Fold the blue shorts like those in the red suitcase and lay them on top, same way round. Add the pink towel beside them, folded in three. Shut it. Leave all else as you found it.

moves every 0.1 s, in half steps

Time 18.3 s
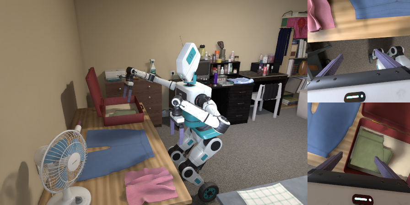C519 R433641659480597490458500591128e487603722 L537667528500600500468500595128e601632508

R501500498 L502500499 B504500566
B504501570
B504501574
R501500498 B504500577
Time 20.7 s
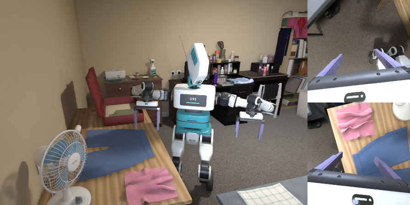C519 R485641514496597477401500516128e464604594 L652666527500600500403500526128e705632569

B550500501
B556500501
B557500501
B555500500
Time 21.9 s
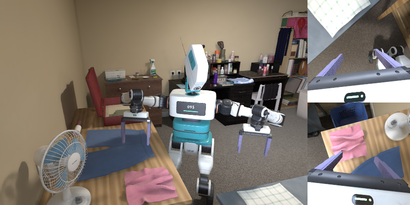C519 R471641476496597478402500519128e451604557 L637667484500600500404500529128e691632524

R498500501 L498500499 B504500461
B505500453
B505500445
B506500439
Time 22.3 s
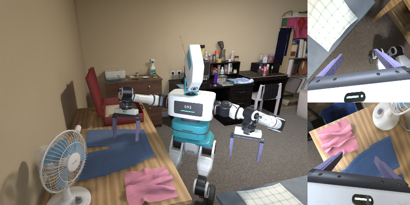C519 R454641490493597479406500533128e446604573 L620667474500600500409500542128e679632506

L498500499 B506500434
R499500502 B506500429
B507499425
B507499423
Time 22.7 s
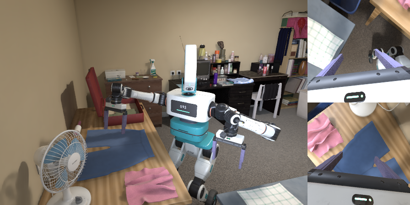C519 R433641516488597481415500553128e443604599 L591667464500600500421500561128e656632482

R498502499 B507500422
B507500421
B507499422
B506499424
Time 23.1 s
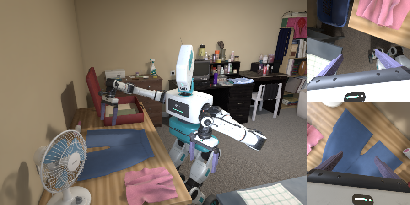C519 R416641550484597484430500572128e447604627 L557667460500600500438500579128e624632463

B506500428
B506500432
B506500437
R500500500 B505499444
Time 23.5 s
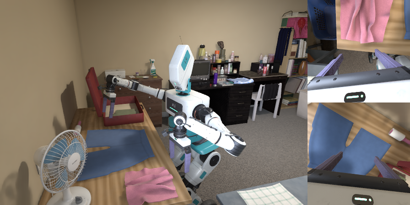C519 R409641582481597488447500585128e455604651 L527667464500600500456500590128e594632452

B504499451
B503500458
R501500498 B503500467
L502500499 B502500476
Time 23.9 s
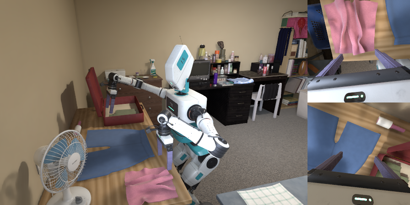C519 R408641602479597490459500591128e463604665 L510667470500600500469500595128e574632449

B501500485
R501498498 L502500499
hold
hold
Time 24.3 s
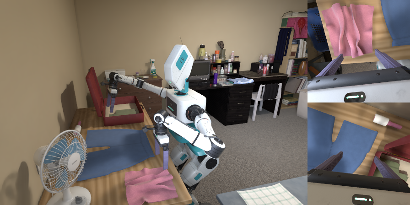C519 R408641606479597491461500592128e465604667 L507667471500600500471500596128e571632449

hold
hold
R513504489501500498460 L483500501499500502460
R527510477501502498460 L463500504498500506460e473502501
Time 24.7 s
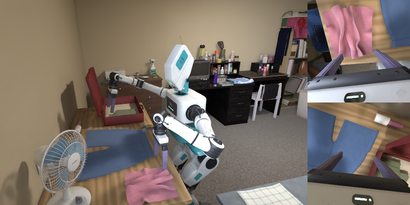C519 R410641604480598491462500592128e465604666 L504667471499600500471500596128e569632449

R542516462501504496460 L443502509497502510460e466496501
R555518453502504494500 L430502511496502513500e462494502
R558520450502504494460 L424502512496502515500e460490503
R560522451502504492460 L422502511498502516460e459494505
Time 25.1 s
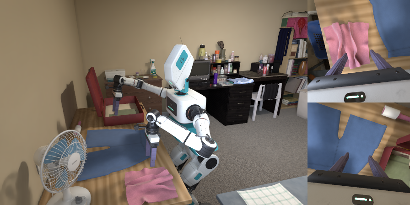C519 R422646594483598493465500594067e463604664 L489667473490599497473500596081e560631449

R560520451502504492500 L424500512498502516465e459502507
R558520450502504494500 L424500512496502515500
R559520448502504494500 L422502511496502515500
R559520448500504492500 L422502511496502515500
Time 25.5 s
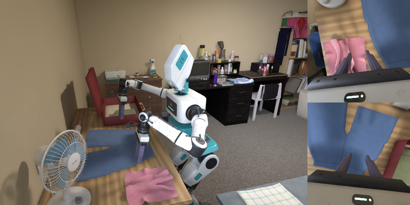C519 R435650583487599496468500595056e462604657 L471668476479598495474500597056e549632451

R560520451500504492500 L424500510496502513500
R560520451502504494500 L424500512498502516500
R558520450502504494500 L424500512498500516500
R560520449502504494500 L424502512496500515500
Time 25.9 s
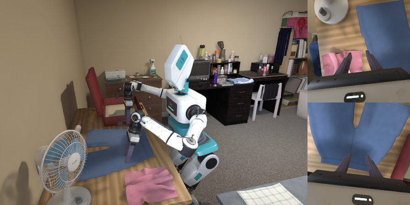C519 R449655572492600497471500596056e460604648 L454668478469595492475499597056e539634455

R560520451502504494500 L422502511496502515500
R558522450500504494500 L423504509496502515500
R556524449500504494500 L424506505496502513500e465500519
R556524449502504494500e504500449 L424510503496502513500e467502522
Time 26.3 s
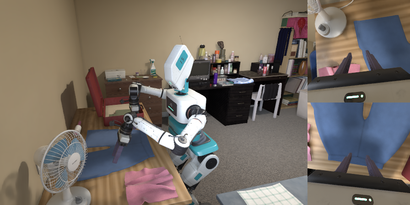C519 R462660561496600499475500597056e460605637 L437669480460591490476500597056e530635460

R556526449502504494500e505500447 L425512501498502514500e469516522
R552530448 L427516502498500514500
R550536450499502496500 L428522498496500513500
R548538449499502496500 L429524494497500512500
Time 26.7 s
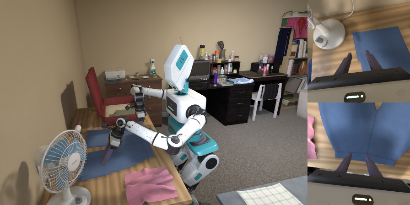C519 R473667549499600500477500597056e462606625 L421673480452587488477500597056e522638466

R546540449 L430528490497500512500
R543544450 L432530491497500512500
R541548451 L432532489499500510500
R537548450 L433534487499500510500
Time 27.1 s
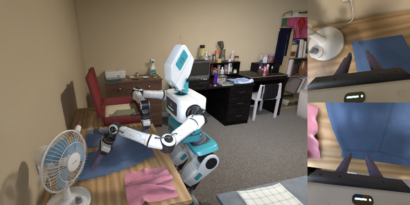C519 R483677538499600500477500597056e464611612 L405679477446583488477500597056e515640473

R537550452 L435534488497500510500
R537548452 L437532488497500510500
R529538463 L447526489497500510500
R520526473 L463518491
